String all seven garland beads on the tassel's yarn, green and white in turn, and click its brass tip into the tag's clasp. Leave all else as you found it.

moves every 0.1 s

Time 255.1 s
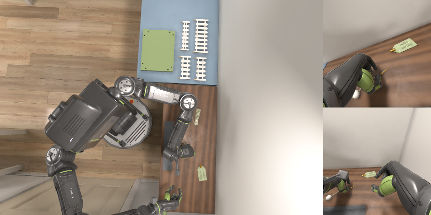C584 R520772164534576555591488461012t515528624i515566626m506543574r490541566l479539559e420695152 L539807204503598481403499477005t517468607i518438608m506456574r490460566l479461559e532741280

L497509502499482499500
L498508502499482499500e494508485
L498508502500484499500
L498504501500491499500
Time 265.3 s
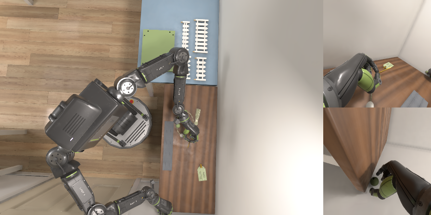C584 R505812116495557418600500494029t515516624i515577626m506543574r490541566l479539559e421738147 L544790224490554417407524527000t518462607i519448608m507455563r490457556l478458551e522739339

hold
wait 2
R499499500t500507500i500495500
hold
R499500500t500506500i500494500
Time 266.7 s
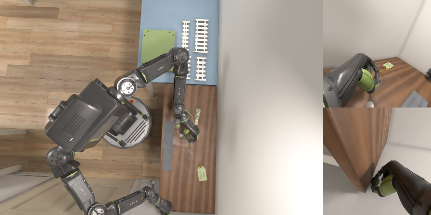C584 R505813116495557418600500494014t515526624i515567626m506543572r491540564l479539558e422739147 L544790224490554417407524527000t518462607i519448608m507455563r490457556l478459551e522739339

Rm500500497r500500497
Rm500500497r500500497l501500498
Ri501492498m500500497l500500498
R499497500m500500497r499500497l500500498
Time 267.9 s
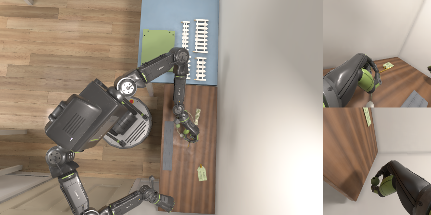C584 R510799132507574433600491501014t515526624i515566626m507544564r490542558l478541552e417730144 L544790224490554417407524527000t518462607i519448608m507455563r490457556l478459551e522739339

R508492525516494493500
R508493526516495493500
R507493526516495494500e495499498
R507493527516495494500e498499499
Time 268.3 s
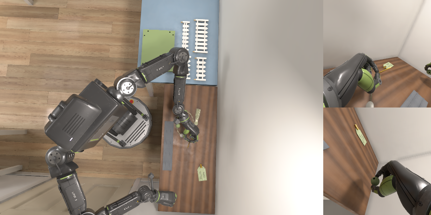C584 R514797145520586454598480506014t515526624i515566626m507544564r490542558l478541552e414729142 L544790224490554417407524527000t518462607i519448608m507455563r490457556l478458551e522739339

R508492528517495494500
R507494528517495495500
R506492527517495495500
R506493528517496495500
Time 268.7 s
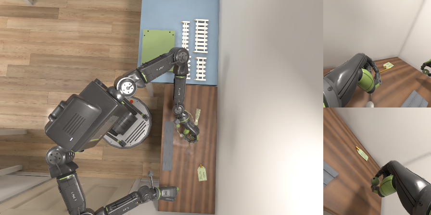C584 R518794158530593479596471506014t515526624i515566626m507544564r490542558l478541552e413730142 L544790224490554417407524527000t518462607i519448608m507455563r490457556l478458551e522739339

R506493528517496495500
R506494528517496496500
R506494526517496496500
R506493526517496496500
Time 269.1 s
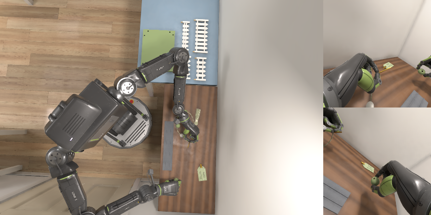C584 R522792171536593505593464503014t515526624i515566626m507544564r490542558l478541552e413733142 L544790224490554417407524527000t518462607i519448608m507455563r490457556l478458551e522739339

R505493526517496496500
R505493526518497497500
R505493525518497497500
R505494524517497497500
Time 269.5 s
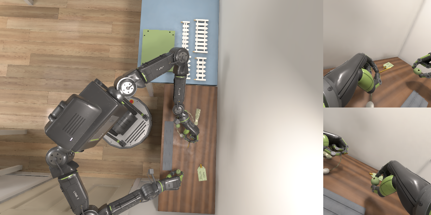C584 R525789184539586532591459498014t515526624i515566626m507544564r490542558l478541552e415735143 L544790224490554417407524527000t518462607i519448608m507455563r490457556l478458551e522739339

R504494523518497497500
R504493522518497497500
R504493521517498497500
R504493519518498498500
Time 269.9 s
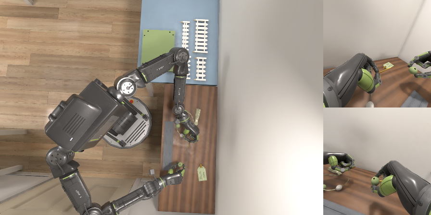C584 R528786194541573555590457489014t515526624i515566626m507544564r490542558l478541552e418737145 L544790224490554417407524527000t518462607i519448608m507455563r490457556l478458551e522739339

R503494518518498498500
R503493517517498497500
R502494516518498498500e507511506
R503493514518498498500e506510506
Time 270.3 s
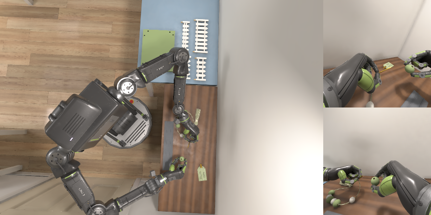C584 R530782202541554574589459480014t515526624i515566626m507544564r490542558l478541552e422739147 L544790224490554417407524527000t518462607i519448608m507455563r490457556l478459551e522739339

R502493513518499498500e508510507
R501493511518499498500e507511507
R501493509518499497500
R501494507517499497500
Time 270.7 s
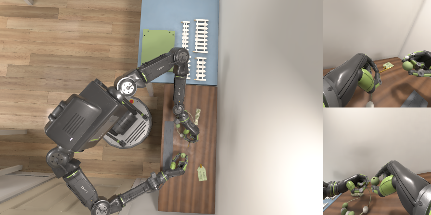C584 R531779207541530586588462471014t515526624i515566626m507544564r490542558l478541552e425744150 L544790224490554417407524527000t518462607i519448608m507455563r490457556l478458551e522739339

R500493505517499498500
R499492504518499497500
R498492502518500497500
R497493500518500497500
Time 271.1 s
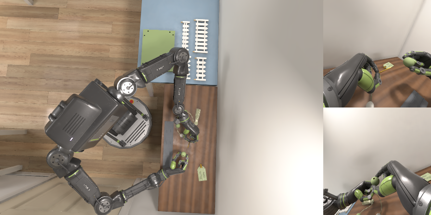C584 R531775209541504591587468462014t515526624i515566626m507544564r490542558l478541552e426751153 L544790224490554417407524527000t518462607i519448608m507455563r490457556l478459551e522739339

R497492498518500497500
R497494498517500497500
R500499502513500497500
R502504506509500498500
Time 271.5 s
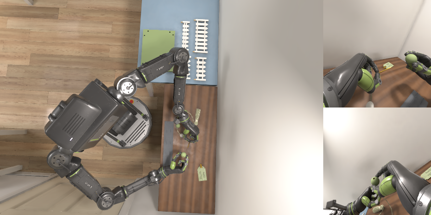C584 R531773209541482590586473456014t515526624i515566626m507544564r490542558l478541552e427757157 L544790224490554417407524527000t518462607i519448608m507455563r490457556l478459551e522739339

R501503506505500499500
hold
R499499500
hold
hold
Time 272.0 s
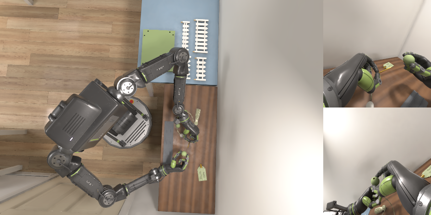C584 R532774210541479589585475455014t515526624i515566626m507544564r490542558l478541552e428760159 L544790224490554417407524527000t518462607i519448608m507455563r490457556l478459551e522739339

L496495497498501500500
L493491494496502501500
L491490492495502501500
L491490492495502500500
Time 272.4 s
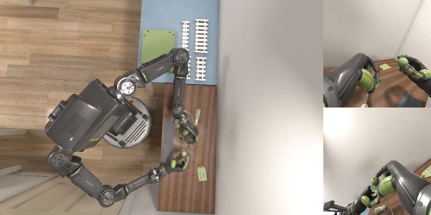C584 R532774210541479589585474455014t515526624i515566626m507544564r490542558l478541552e428760159 L541787222487549414407525528000t518462607i519448608m507455563r490457556l478458551e523740339

L492491492495502500500
L493491493495502501500
L495494496
hold
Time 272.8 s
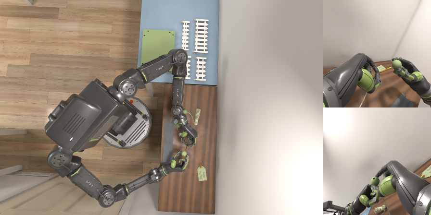C584 R532774210541479589585474455014t515526624i515566626m507544564r490542558l478541552e428760159 L539784219485545412408525528000t518462607i519448608m507455563r490457556l478459551e521744339

hold
hold
hold
hold
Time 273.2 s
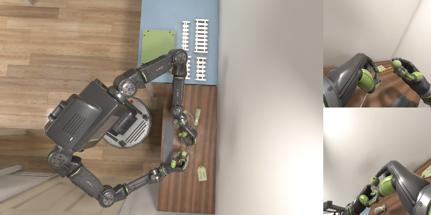C584 R532774210541479589585474455014t515526624i515566626m507544564r490542558l478541552e428760159 L539784219485544412408525528000t518462607i519448608m507455563r490457556l478458551e521744339

hold
hold
hold
hold
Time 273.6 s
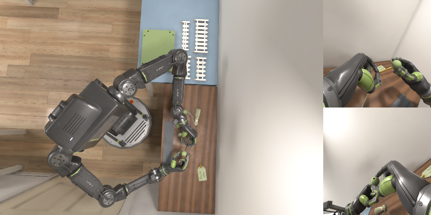C584 R532774210541479589585474455014t515526624i515566626m507544564r490542558l478541552e428760159 L539784219485544412408525528000t518462607i519448608m507455563r490457556l478459551e521744339

hold
hold
hold
hold
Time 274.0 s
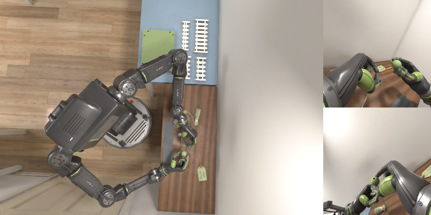C584 R532774210541479589585474455014t515526624i515566626m507544564r490542558l478541552e428760159 L539784219485544412408525528000t518462607i519448608m507455563r490457556l478459551e521744339

hold
hold
L499498500
L498497499e498504501
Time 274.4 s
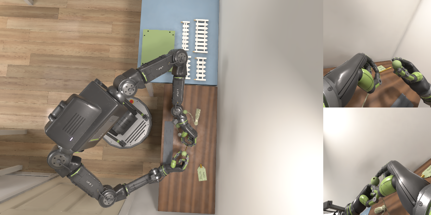C584 R532774210541479589585474455014t515526624i515566626m507544564r490542558l478541552e428760159 L539784219485545412408525528000t518462607i519448608m507455563r490457556l478458551e521744339

L497495498499500500500
L497496497
L498495497
L497495497e499505499
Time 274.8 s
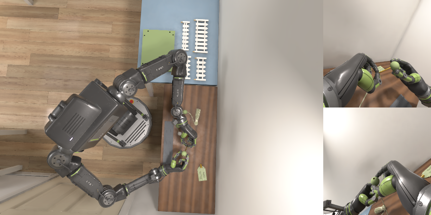C584 R532774210541479589585474455014t515526624i515566626m507544564r490542558l478541552e428760159 L539782218485544411407525528000t518462607i519448608m507455563r490457556l478458551e521745339

L496495496
L496495496
L497494496
L496495496
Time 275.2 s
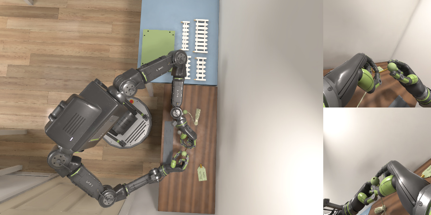C584 R532774210541479589585474455014t515526624i515566626m507544564r490542558l478541552e428760159 L538781216485544411407525528000t518462607i519448608m507455563r490457556l478459551e521746339

L496495496e500504498
L497495496e499505499
L497496497
L497495497
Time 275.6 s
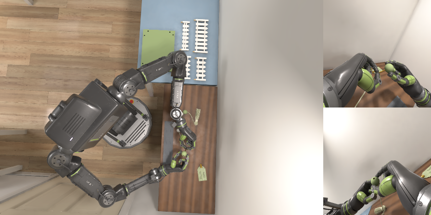C584 R532774210541479589585474455014t515526624i515566626m507544564r490542558l478541552e428760159 L537779215485544411407525528000t518462607i519448608m507455563r490457556l478458551e521747338

L497495496
L496495496
L496495496
L497495496
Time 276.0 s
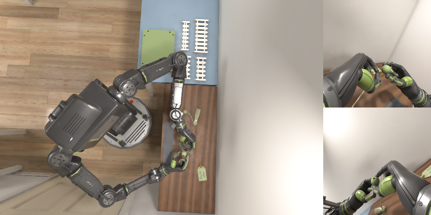C584 R532774210541479589585474455014t515526624i515566626m507544564r490542558l478541552e428760159 L536778213485544411407525528000t518462607i519448608m507455563r490457556l478458551e522748337

L497496498t501495496i500503498
hold
hold
hold
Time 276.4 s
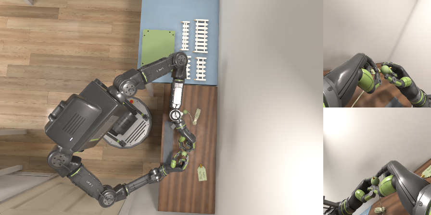C584 R532774210541479589585474455014t515526624i515566626m507544564r490542558l478541552e428760159 L535777213485544411407525528000t518462606i519448608m507455563r490457556l478459551e522748336

Rt501504499i501495499
Rt500501500i500499500
Rt500498500i500502500
Rt500496500i500504500
Rt500495500i500506500m500500502r500499502l500499501
Rt500497500m500499506r500500502l500499504
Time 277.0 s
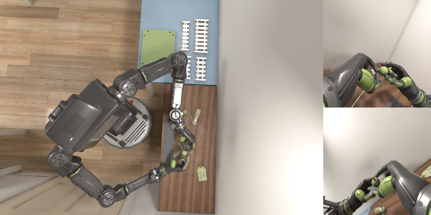C584 R532774210541479589585474455021t515522624i515571626m507544564r490541558l478541552e428760159 L535777213485544411407525528000t518462606i519448608m507455563r490457556l478459551e522748336

Ri500502500m500500506r501497504l500499503
Rm500500506r500499505
Rm500500505l500500502
Rr500501503
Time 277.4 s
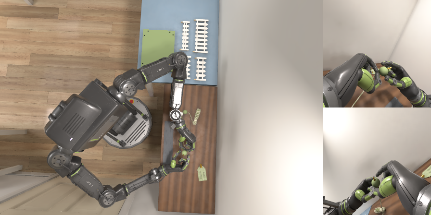C584 R532774210541479589585474455023t515521624i515573626m507544572r490540563l478540556e428760159 L535777213485544411407525528000t518462606i519448608m507455563r490457556l478459551e522748336

R497499496r500500502
R493499489r500500502l501500502
R490499483
R490499482
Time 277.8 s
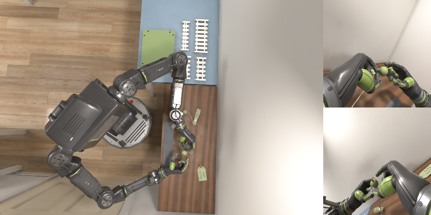C584 R530774205541479589585475455023t515521624i515573626m507544574r490540566l479540558e425759157 L535777213485544411407525528000t518462606i519448608m507455563r490457556l478458551e522748336

R492499486l500499501e497494494
hold
R498498499
hold
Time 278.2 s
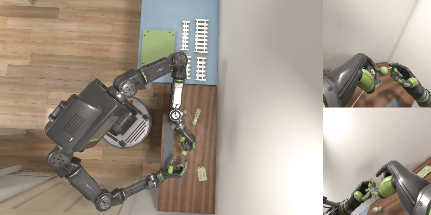C584 R528774202541479589586474455023t515521624i515573626m507544574r490540566l478539559e424757155 L535777213485544411407525528000t518462606i519448608m507455563r490457556l478458551e522748337

hold
R499499499499500500500t500501500i500497500 L499500499
R498499497493501503500t500511500i500493500 L498506495502500499500
R498498495486501505500 L498512492503500498500
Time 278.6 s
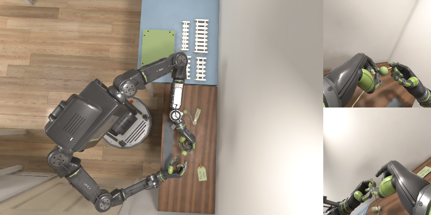C584 R528775201542484590586474456018t515524625i515570626m507544574r490540566l478539559e424756154 L535779212485545412408525528000t518462606i519448608m507455563r490457556l478459551e522749336

R497497494483501506500t500505500i500493500 L497514491504499498500
R497498495483502507500i500497499 L497516491504499498500
R498498495483502507500t501505499i501492498m500500499r500500499l501500499 L498515492504499498500
R498497495483501507500t500502500i500498500m500500501r500501500l501500500 L497513493504499498500
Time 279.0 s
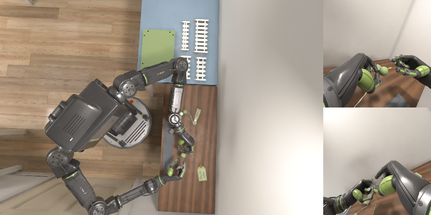C584 R528775199544512589588472460008t515530624i516563625m507544574r490540566l479539559e420747148 L535786208488550414408526529000t518462606i519448608m507455563r490457556l478459551e523753331

R498498495483501507500t500503499i500496499m499500500r500500499 L498507496
R498498495483501507500t500505499i500494499m500500497r500500497l500501498
R498497496483501507500t500499500i500501500m499500500r500500501l500500501
R498497496483502507500t500498501m500500501r500500501
